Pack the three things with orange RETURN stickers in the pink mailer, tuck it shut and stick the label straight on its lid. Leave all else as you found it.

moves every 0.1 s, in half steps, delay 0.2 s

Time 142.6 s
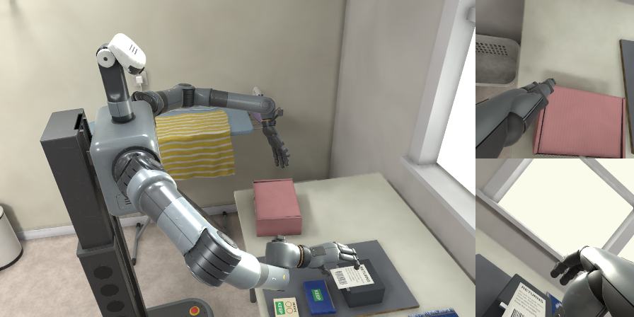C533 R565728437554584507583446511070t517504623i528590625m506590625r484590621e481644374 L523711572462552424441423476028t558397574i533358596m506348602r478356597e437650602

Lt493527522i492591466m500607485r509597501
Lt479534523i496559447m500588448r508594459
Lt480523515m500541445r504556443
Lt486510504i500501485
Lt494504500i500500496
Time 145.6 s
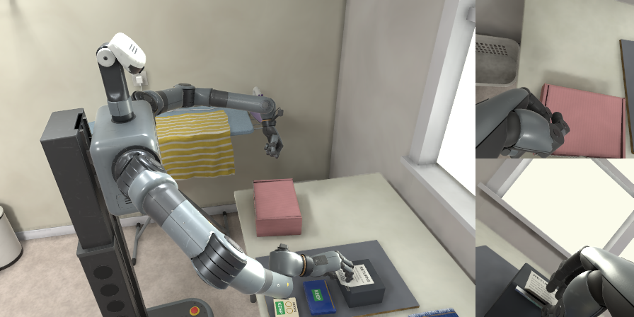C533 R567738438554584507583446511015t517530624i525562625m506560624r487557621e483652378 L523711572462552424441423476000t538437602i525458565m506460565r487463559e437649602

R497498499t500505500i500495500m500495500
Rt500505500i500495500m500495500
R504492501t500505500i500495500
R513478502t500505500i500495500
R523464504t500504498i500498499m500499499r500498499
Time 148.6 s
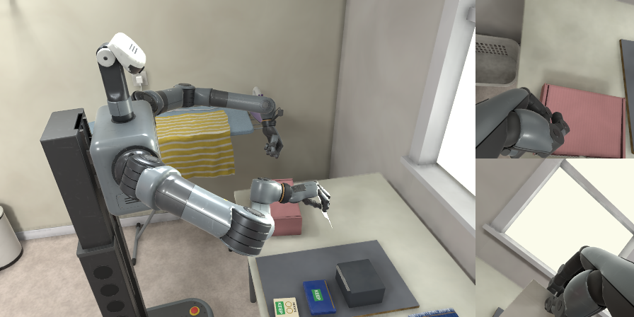C533 R557704485559581505581441506000t517540623i524553624m506552624r487548621e498647395 L523711572462552424441423476000t538437602i525458565m506460565r487463559e437649602

R445508607501504496500e516544603
R445508605499504496500e507542606
R445508605499504496500e497538610
R445510605501504496500e487534611
R445510605e479530612
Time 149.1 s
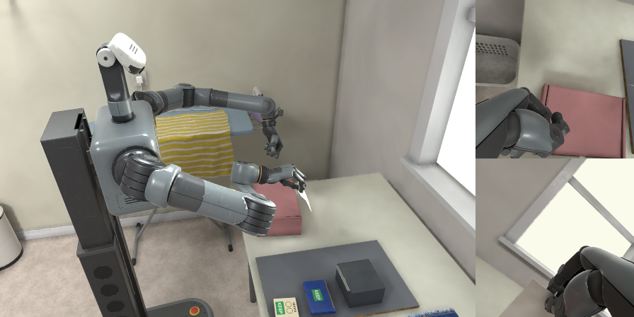C533 R543706513562579502578438504000t517540623i524553624m506552624r487548621e503659422 L523711572462552424441423476000t538437602i525458565m506460565r487463559e437649602

R447510600501502497500e471526606
R459518581501502497500e466522589
R471530555499502498500t502509497m500494497r500499500e468520563
R484538527e476518534
R496538508e486516514
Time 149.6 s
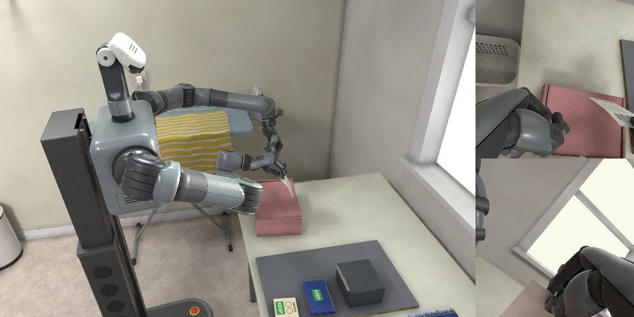C533 R530710538564577500577436501000t517540623i524553624m506552624r487548621e497666450 L523711573462552424441423476000t538437602i525458565m506460565r487463559e437649602

R502534499e491512503
R497528499e492510503
R489524500
R480526499
R474526499r500499500
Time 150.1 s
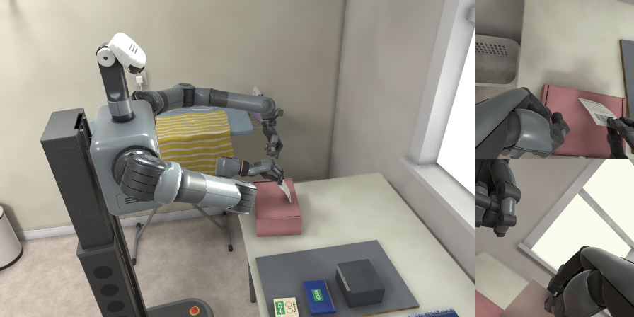C533 R529719541564576500576436501000t517540623i524553624m506552624r487547621e492670456 L523711572462552424441423476000t538437602i525458565m506460565r487463559e437649602

R470526498t501510497
R470526498
R472530500
R477534500
R483534500
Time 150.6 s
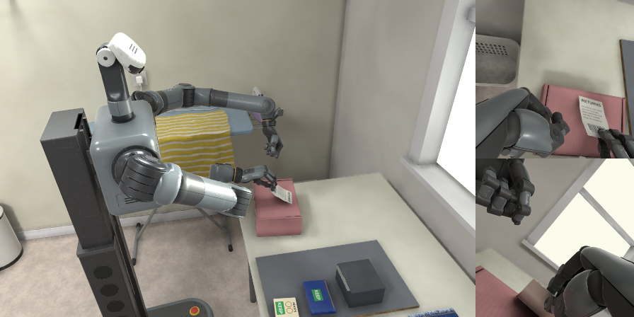C533 R521726540564576500576436501000t517540623i524553624m506551624r488546621e488675457 L523711572462552424441423476000t538437602i525458565m506460565r487463559e437649602

R485534499e484512510
R489532500e486508509
R494520500
hold
hold
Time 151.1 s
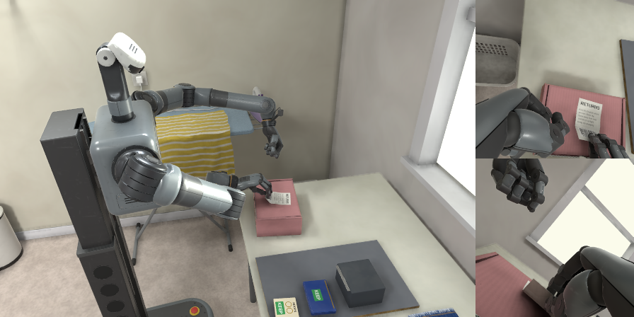C533 R517735540564576500576436501000t517540623i524553624m506551624r488546621e484679459 L523711572462552424441423476000t538437602i525458565m506460565r487463559e437649602

hold
R501498497500494500500
R501498496500486500500
R501500496500484500500
R501500496500486500500
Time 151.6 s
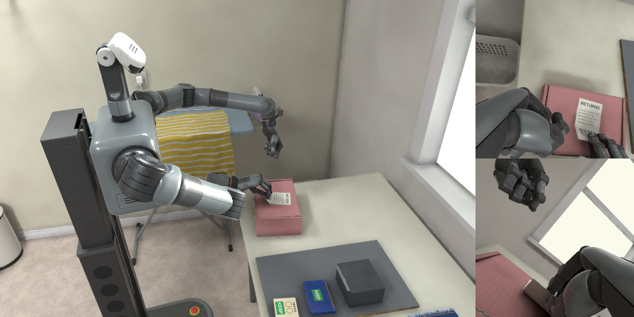C533 R517735540564576502576436504000t517540623i524553624m506551624r488546621e484679458 L523711572462552424441423476000t538437602i525458565m506460565r487463559e437649602

hold
hold
hold
R510490498
R519482495
